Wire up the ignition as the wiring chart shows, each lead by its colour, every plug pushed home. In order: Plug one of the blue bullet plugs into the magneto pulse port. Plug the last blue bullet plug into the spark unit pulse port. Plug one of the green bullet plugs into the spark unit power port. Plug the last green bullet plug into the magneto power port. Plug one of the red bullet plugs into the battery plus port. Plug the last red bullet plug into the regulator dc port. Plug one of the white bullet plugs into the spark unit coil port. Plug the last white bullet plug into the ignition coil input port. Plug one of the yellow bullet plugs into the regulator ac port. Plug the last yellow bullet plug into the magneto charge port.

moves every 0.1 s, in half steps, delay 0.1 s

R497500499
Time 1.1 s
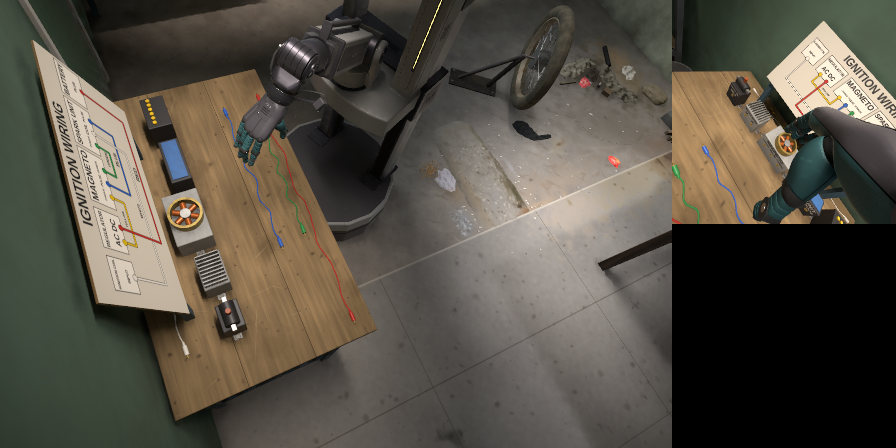C565 R485716396499600500433499426094t515490622i521603619m504605623r487605619l472601598e510680438

Rm500499500
Ri498500500m500485501r500493502l500498501
Ri496500500m500461494r500464501l501481507
R496500501i495500500m501443477r501442485l504457503
Rm502450466r503440464l509440482
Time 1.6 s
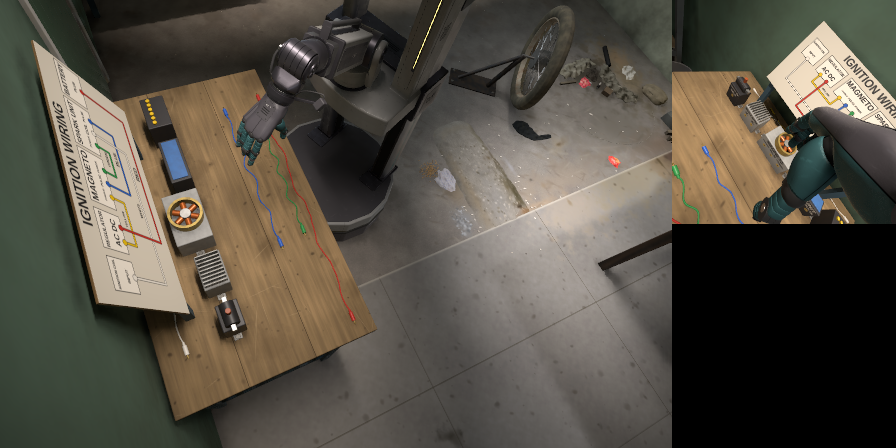C565 R485716396499600500433499426086t515490622i518603619m504577621r487582623l472590604e510680438

Rm502472471r504463462l509453467
Rr503485473l507476471
Rm501497494l502495487
Rr500499495l501499498
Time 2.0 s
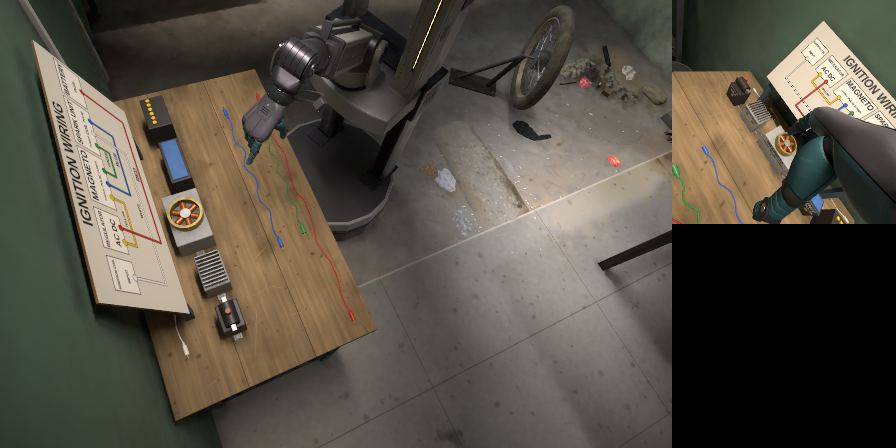C565 R485716396499600500433499426066t515490622i516603619m506537588r491532582l481534575e510680438

R497496499m500499499l501499498
R497486499r500499498e499486498
R497472499l501499498e499470503
R496458501r500500499l501500498e500458500
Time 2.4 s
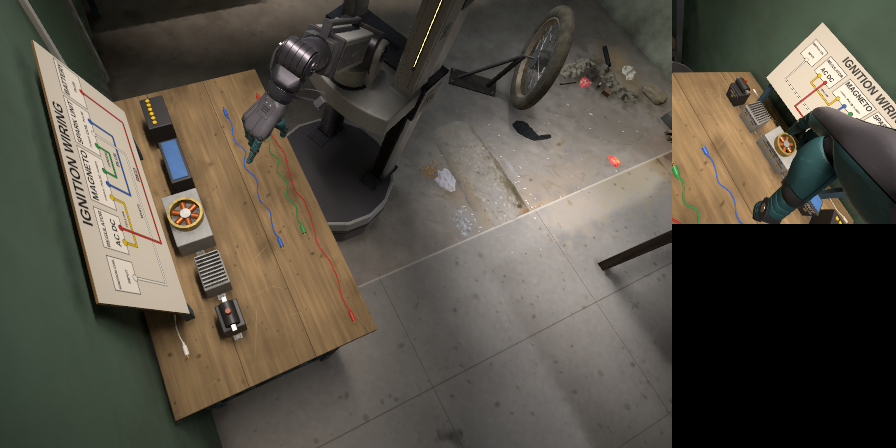C565 R485714396499600500433499426065t515490622i516603619m506536587r491532579l481533572e510679438

R496448501l501500499e500450500
R497450499e499450498
R497456499e499456498
R497454499e500454500
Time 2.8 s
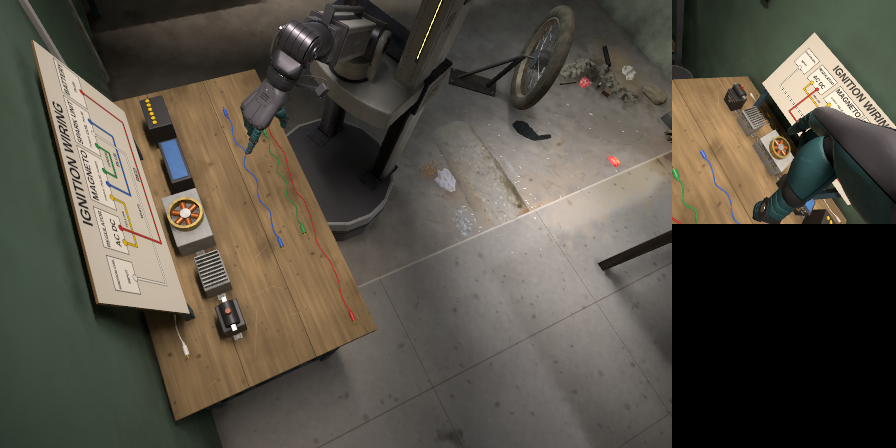C565 R485703396499600500433499426065t515490622i516603619m506536587r491531578l481532571e510669437

R496458501e500458500
R496458500e500458500
R496462500e500460500
R497460499e501460497
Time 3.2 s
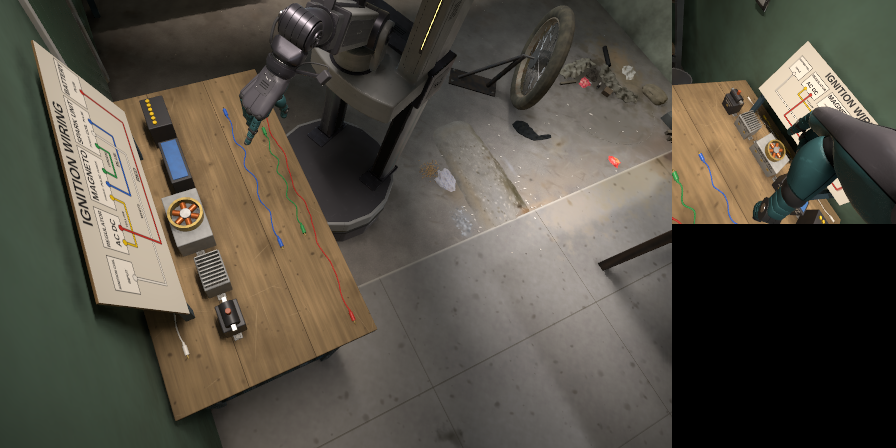C565 R485695396499600500433499426065t515490622i516603619m506536587r491531578l481532571e510660437

R498456501e500456500
R498456501e500454500
R496462500e500460500
R496474500e500472500
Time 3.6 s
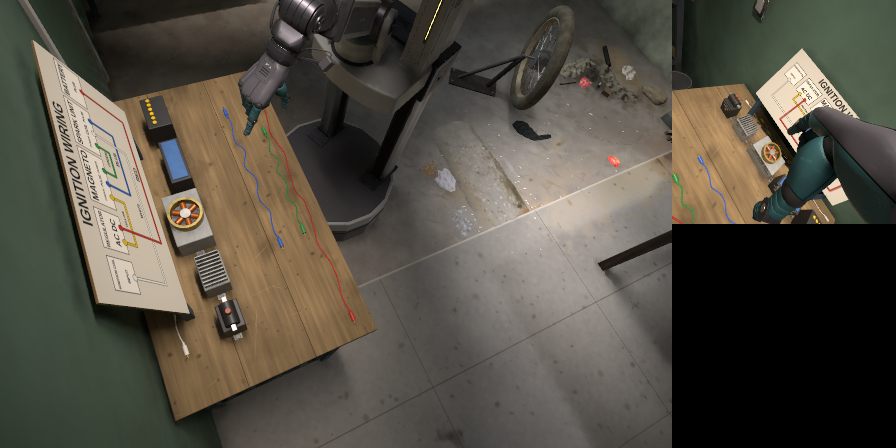C565 R485685396499600500433499426065t515490622i516603619m506536587r491531578l481532571e510651438

hold
hold
hold
hold
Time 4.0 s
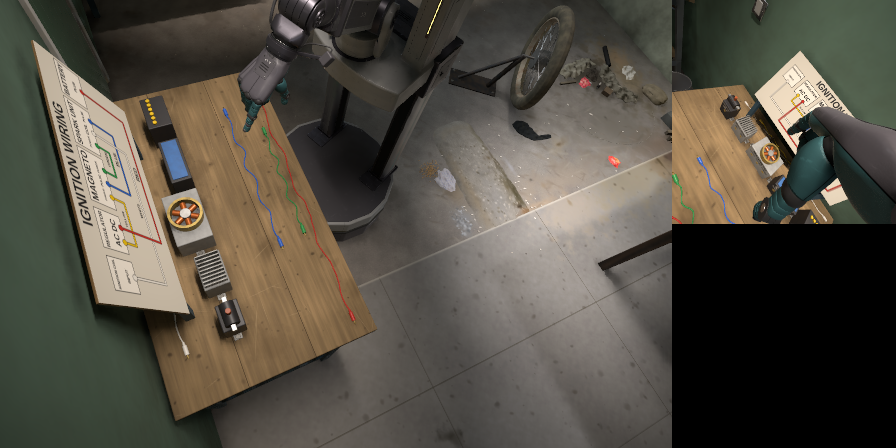C565 R485683396499600500433499426065t515490622i516603619m506536587r491531578l481532571e510648438

hold
R494524485t500502500i500499500
R492552469499502498500t500505500i499496501
R491578454499506496500t500509500i499493502
R490590450498508494500t500510500i500491503
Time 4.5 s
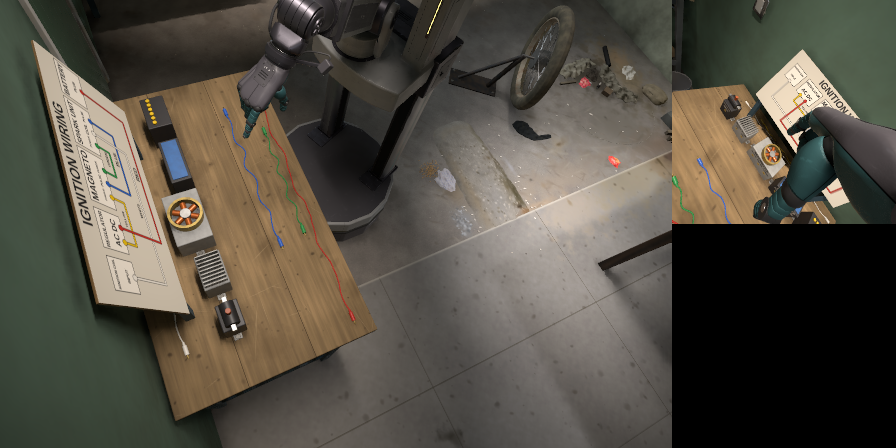C565 R485688393500600500432500426062t515492622i516602619m506536587r491531578l481532571e510651435

R492598452498510494500t500510499i500490501
R496602455496510495500t500510493i500492498
R500604460496512495500t500511487i500492492
R501606463495512493500t500509487i500492487
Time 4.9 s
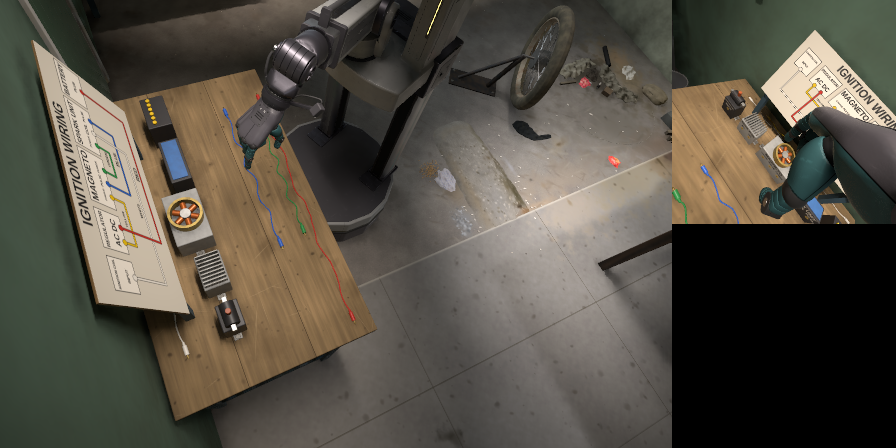C565 R484708383504600499428502431043t515505620i515590621m506536587r491531578l481532571e509667427

R503608469495510493500t501509491i501491487
R505610473495510493500t501509494i501490491
R509610477494512496500t502510496i502490496
R510610481494512496500t501510498i501490499
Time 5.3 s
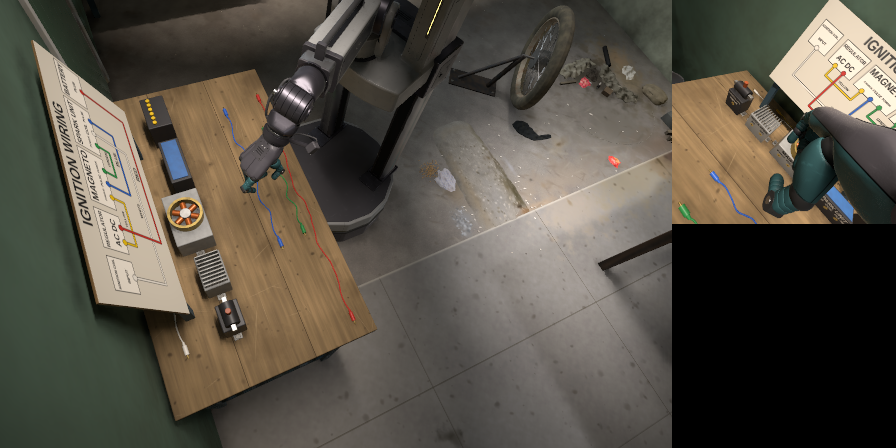C565 R485731376508600496423504436025t516518607i516578606m506536587r491531578l481532571e509685421

R512610487496512495500t501511499i501490500
R514610491495512493500i500495500
R516610496495510493500i501495499
R515610501496510495500t500495499m500500499r500500499l501500499
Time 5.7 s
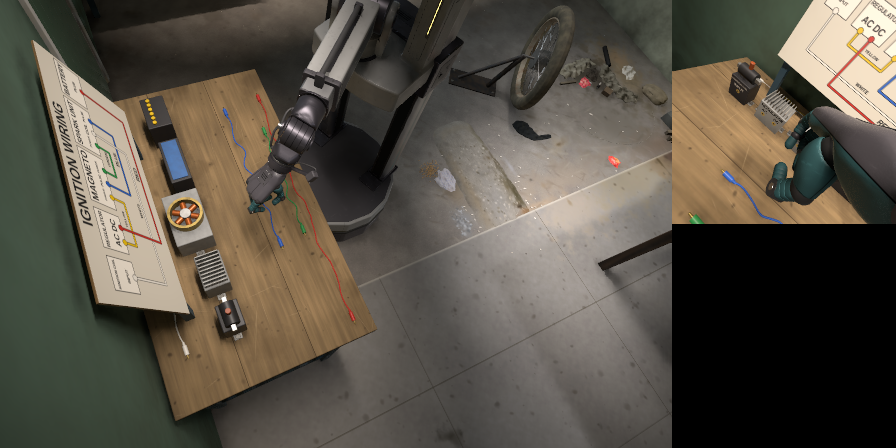C565 R488754372511599492418505443006t518530604i518567606m506536587r491531578l481532571e512704419

R519608504496512495500t500501497i502490495m500499497r500499496l501500497
R524604506495512493500t500498500i500498500m499500500r500500499l501500500
R527592498496510495500t500502501m500500501r500500501
R527576487496508495500t500501501i500500501r500500501
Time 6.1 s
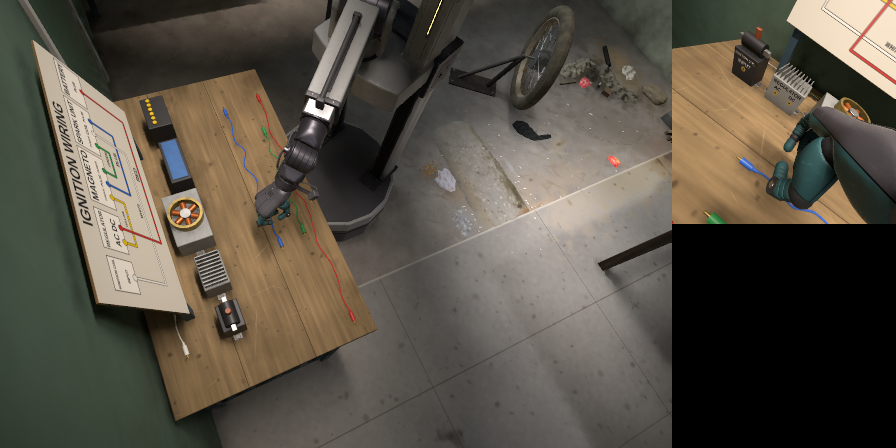C565 R493777373515598488414506450002t518531603i519560603m506536585r491531576l482532569e516722419

R522554479497506497500t500507497i501493496m500499497r500499497l501500498
R513536478t500502500i500502500m500501500r499500500l500501501
R506516483t500500501m500501501r500500501
R500506494
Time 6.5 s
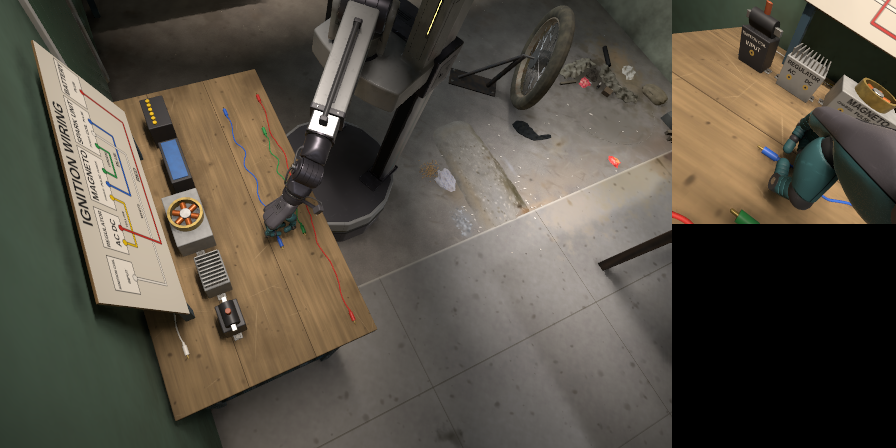C565 R498789369516598485412507453000t518535602i519558602m506535585r491531577l482532569e519732416

hold
Rl501500500
Rr500500499
hold
R496498501
hold
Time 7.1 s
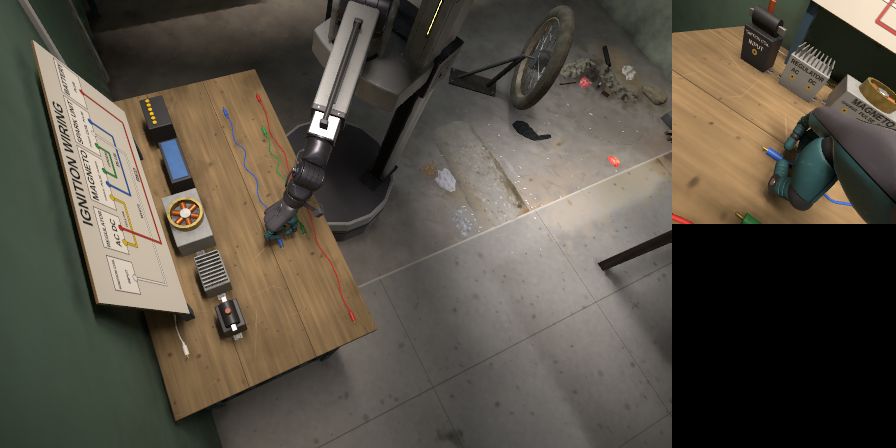C565 R498790368516598485412507453003t518533604i519563604m506537587r491531578l482532570e520733415

R496500500
R496500500
hold
hold
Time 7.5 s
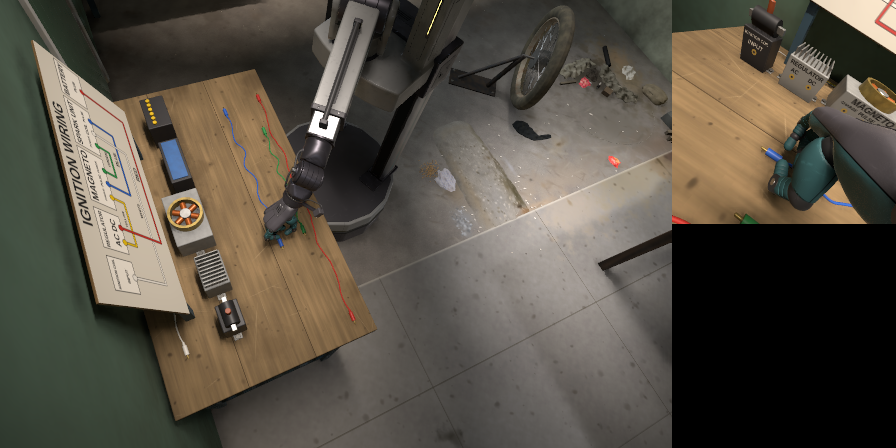C565 R498790368516598485412507453003t518533604i519563604m506537587r491531578l482532570e519733415

R495518493500510500500
R492534486500518500500
R493534488500514500500
R496524495
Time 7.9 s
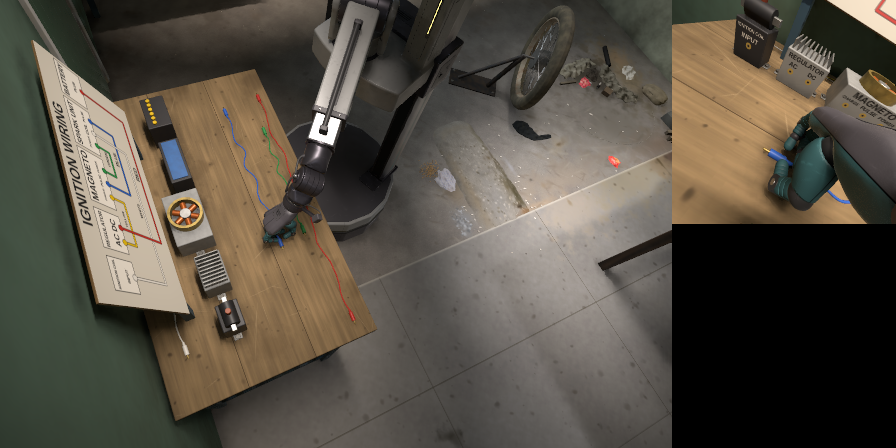C565 R497793367515598484409507459003t518533604i519563604m506537587r491531578l482532570e520736413

R498514501
hold
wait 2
R498502501
R498506501
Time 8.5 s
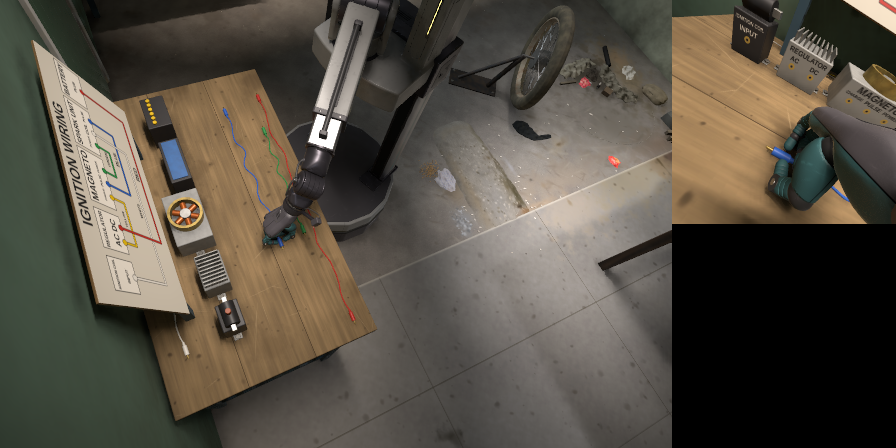C565 R497797366514598483408507461003t518533604i519563604m506537587r491531578l482532570e520739412

R498510501
R497512499
R497512499
R498500501
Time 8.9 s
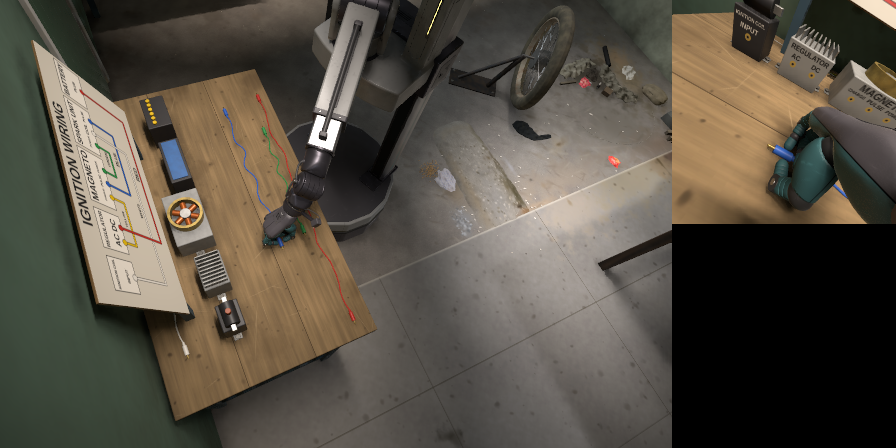C565 R497798366514598483408507461002t518533604i519563604m506537587r491531578l482532570e520740411

Ri499501502
hold
hold
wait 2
Rt500501500i500499501
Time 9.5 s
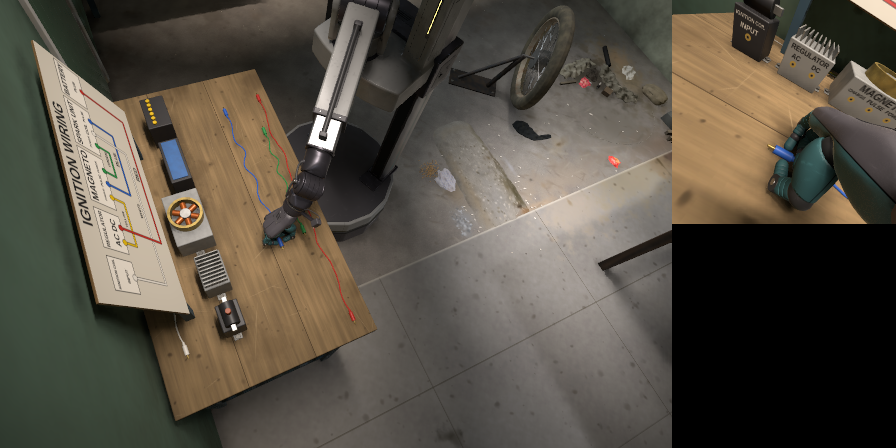C565 R497798366514598483408507461002t518533604i518563604m506537587r491531578l482532570e520740411

Rt500505500i501496500
hold
Ri501495499
Rt500500499i500498499
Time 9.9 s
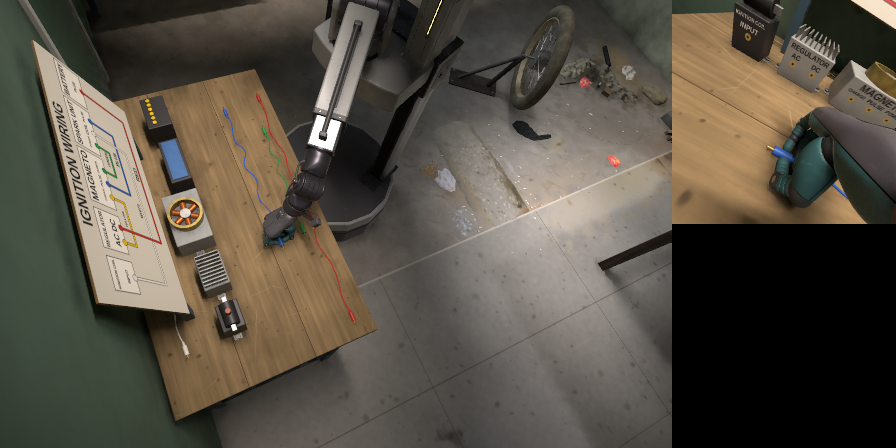C565 R497798366514598483408507461000t518536604i519560604m506537587r491531578l482532570e520740411

Rt501507495i501492495m500499497r500499497l501499498
Rt502514491i503486491m500498496r500499496l501499496
Rt502516489i503485489m500498496r500499496l502499496
R498502501t502516489i504484489m500498496r500499496l502500496
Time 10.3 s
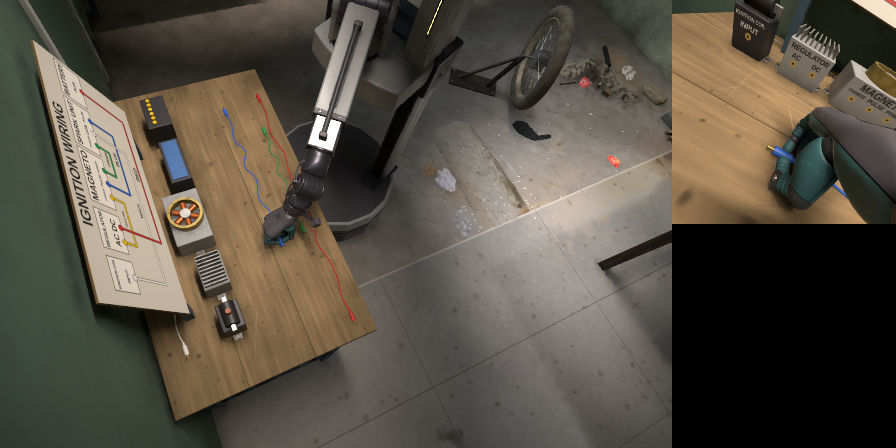C565 R497798366514598483408507461000t518537603i519557603m506535584r492530576l482531567e520740411

Rt502518489m500498496r500499496l502500496
R497504499i503486491m500499496r500499496l501499496
Rt502518488m500499496r500499496l501499496
R498502501m500499496r500499496l500499496
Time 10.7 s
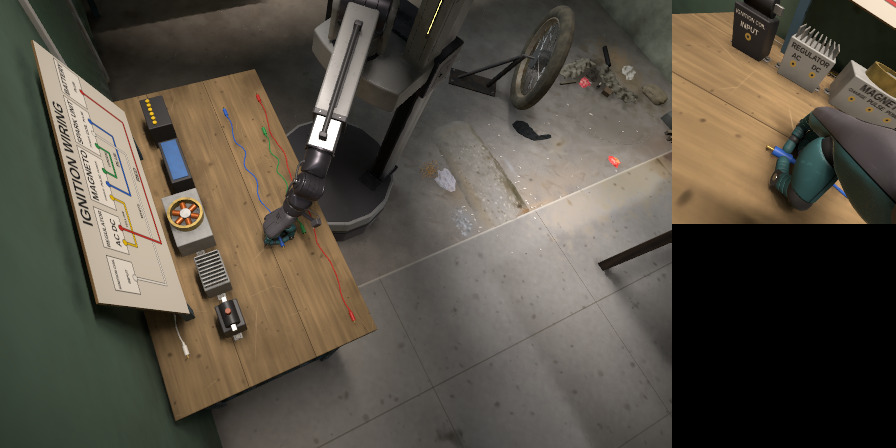C565 R497798366514598483408507461000t518537604i519556602m507533579r492529572l484531563e520740411

Rm500499496r500499496
Rm500499496r500499496l500500498
Rm500499496r500500496
hold
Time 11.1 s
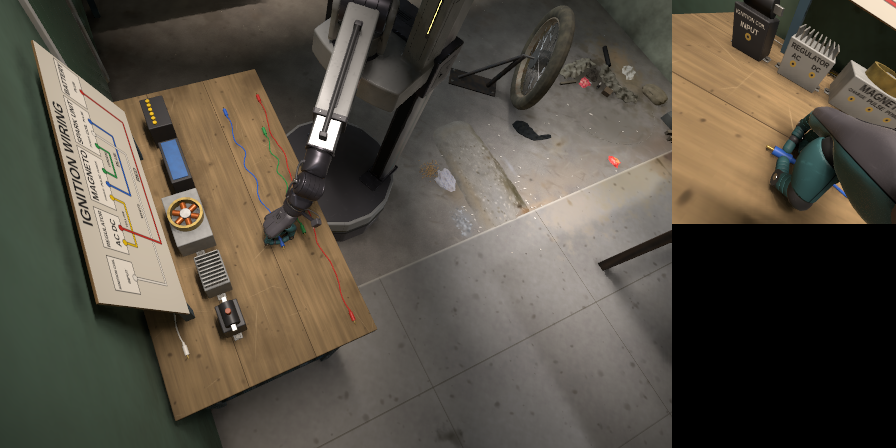C565 R497798366514598483408507461000t518537604i519556602m507532574r492528567l483530558e520740411

R498500501t502518487m500500497r500500497l500501499
R497492499
R496480500500502500500
R491468504499510498500
R486460508501518497500r500501498
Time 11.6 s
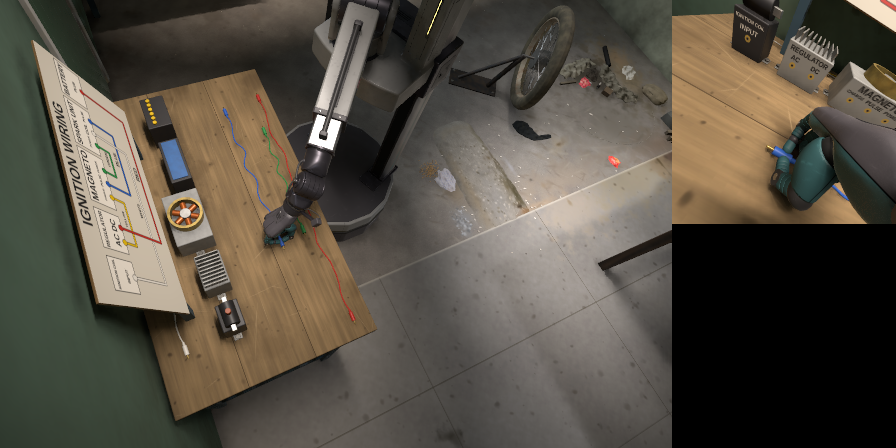C565 R497797366514598484408507461000t518538604i519556603m507532571r492528565l483531557e520739411

R482460509502528499500
R482460509502536499500
R482464509502538499500
R480466510501538497500
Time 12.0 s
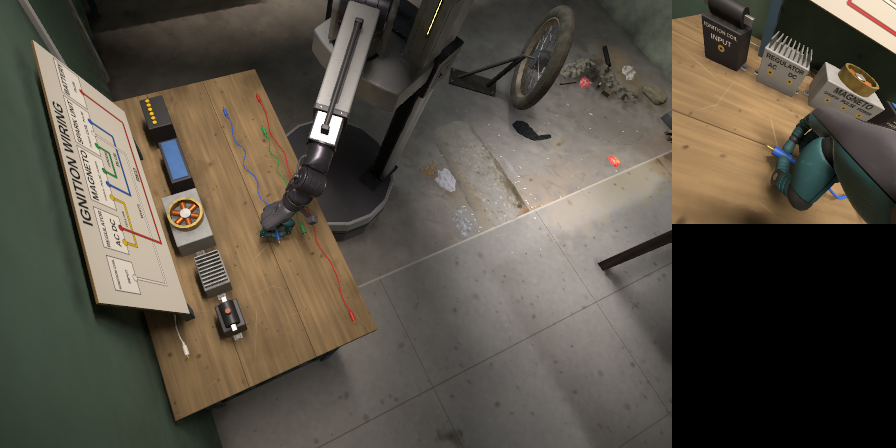C565 R494788368512598481403508479000t518538604i519556603m507532571r492529564l483531556e521732410

R477474513501538497500
R473480514502538499500
R470486516502538499500
R466492517499538498500
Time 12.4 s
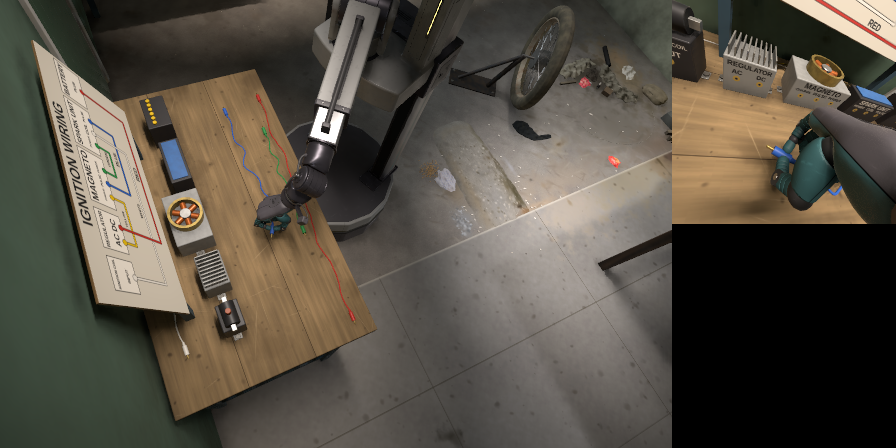C565 R490782370508597479401509506000t518538604i519556603m507532571r492529564l483531556e520727406

R463496521499538498500
R463498521502538499500
R463500521502538499500
R460502519501538497500
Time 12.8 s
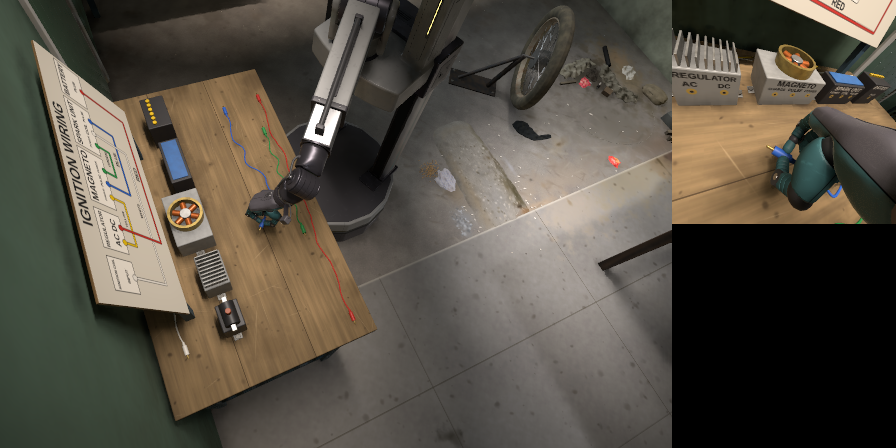C565 R483781374504597477405511530000t518538604i519556603m507532571r492529564l483531556e515726403

R461502521499538498500
R463504521499540498500t502518486i503486492
R465506520500540500500
R464510518502538499500
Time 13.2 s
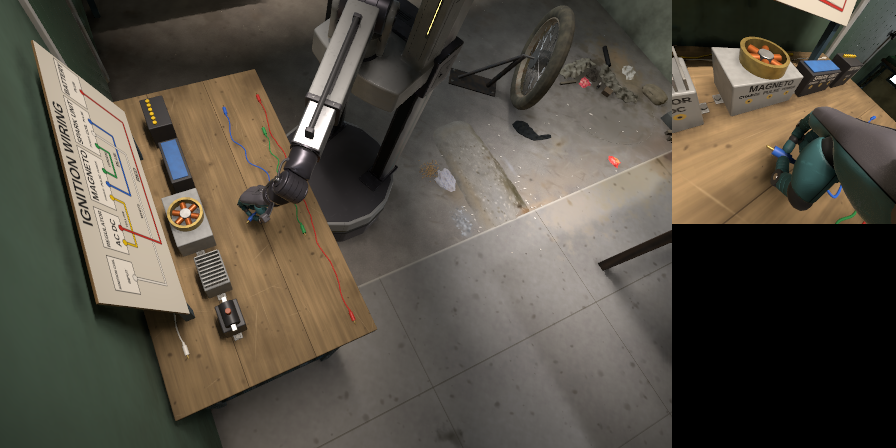C565 R475781378498597476419512558000t518538604i519557603m507532571r492529564l483531556e509726400

R464514518501538497500
R466518517499538498500
R467522519499538498500
R469522518500536500500
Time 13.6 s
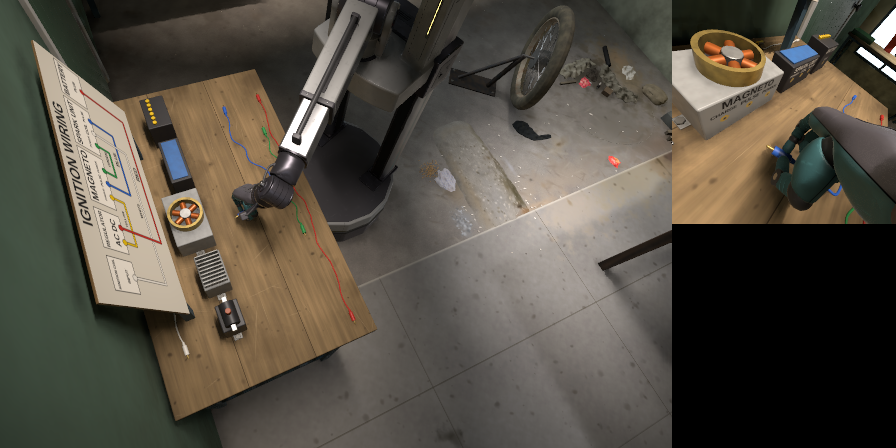C565 R468784382493597478439513578000t518538604i519557604m507532571r492529564l483531556e501728397

R470522516500532500500
R472520515499524498500
R480514510499512498500
R491506504500504500500
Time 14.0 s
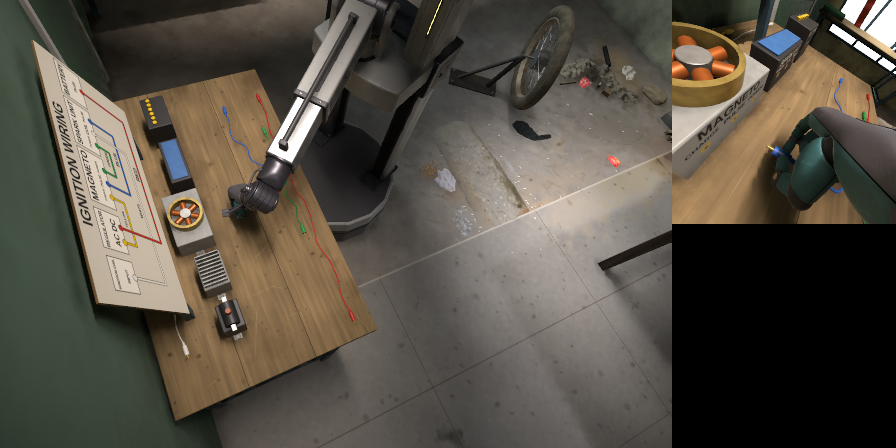C565 R462788385488597479457514589000t518538604i519557604m507532571r492529564l483531556e493732395

hold
hold
R472498494501500497500
R447496484502500495500
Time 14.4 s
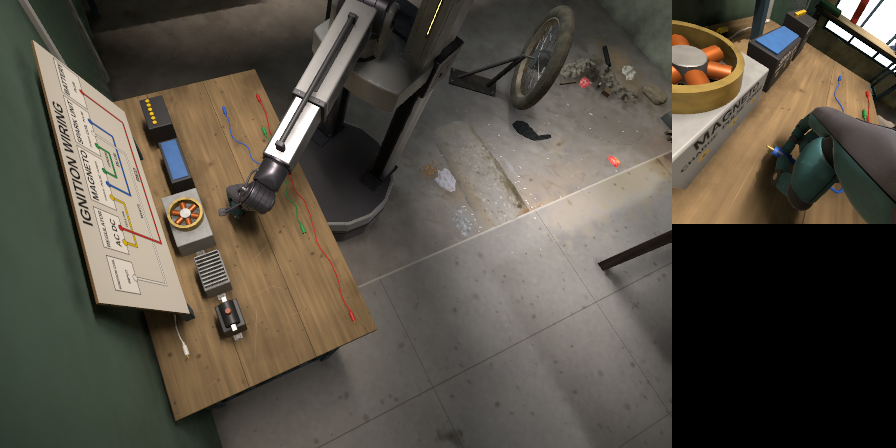C565 R461790386488597479460514591000t518538604i519557604m507532571r492529564l483531556e492733395

R443498481502500495500
R454498486
R469498491499500498500
R480498493
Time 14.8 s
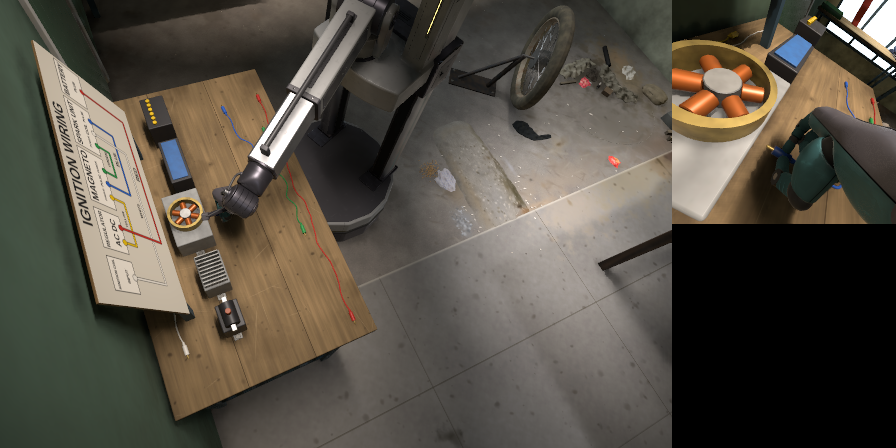C565 R452789383491598481460514591000t518538604i519557604m507532571r492529564l483531556e482732390

R488500496500500500500
R492500497
R493500498t502518485
R493500498
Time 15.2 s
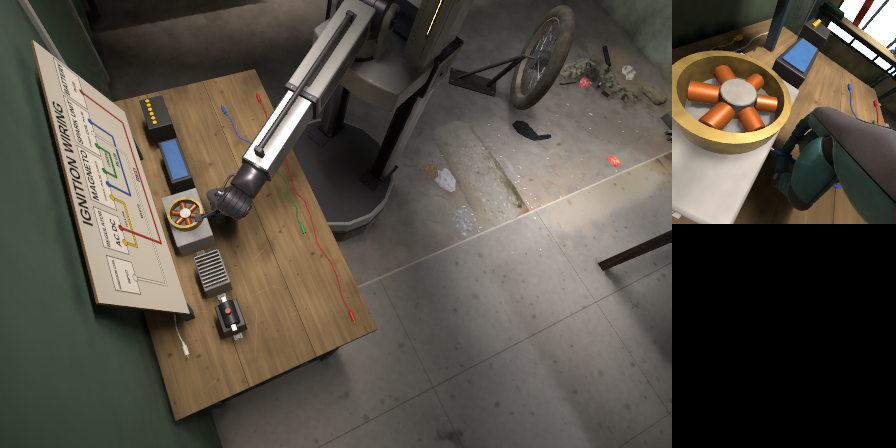C565 R448789382491598481461514591000t518538604i519557604m507532571r492529564l483531556e479732389

R493500498
hold
hold
hold
R490500497500506500500
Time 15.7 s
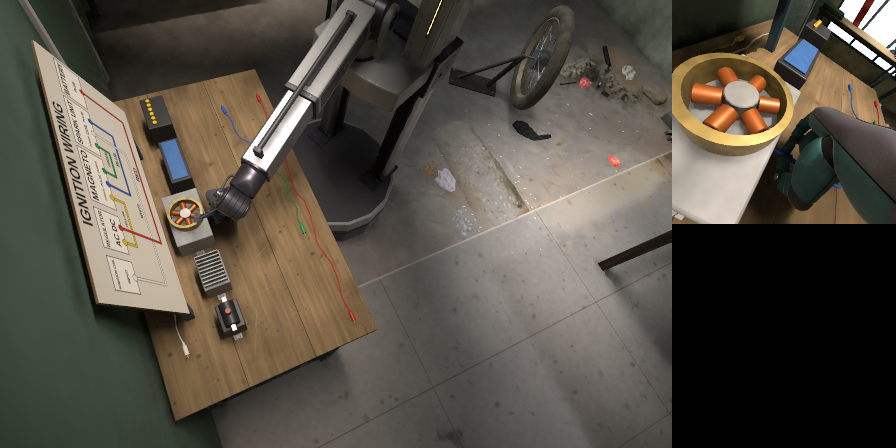C565 R447789382491598481461514591000t517538604i519557604m507532571r492529564l483531556e478732389

R487500494500512500500
R485500493500514500500
R485502493500514500500
R483502494
